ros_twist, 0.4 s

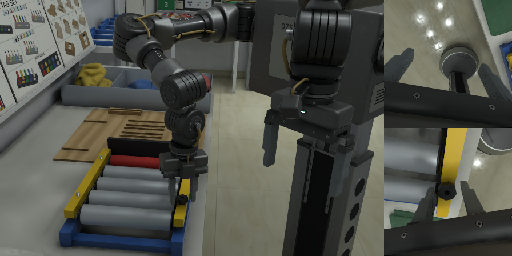R 462 -89 103, 0 0 -100, -90 43 0, 42. L 564 288 371, 0 0 -100, 0 -100 0, 110. Base. Camera 1098 597 691, -64 -66 -39, -73 68 3

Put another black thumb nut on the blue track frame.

right_twist: {linear: {x: -0.015, y: -0.081, z: 0.096}, angular: {x: 0.00, y: 0.00, z: 0.00}}
right_gripper: {position: 0.042}
left_twist: {linear: {x: 0.000, y: 0.000, z: 0.000}, angular: {x: 0.00, y: 0.00, z: 0.00}}
left_gripper: {position: 0.110}
cmd_vel: {linear: {x: 0.000, y: 0.000}, angular: {z: 0.000}}
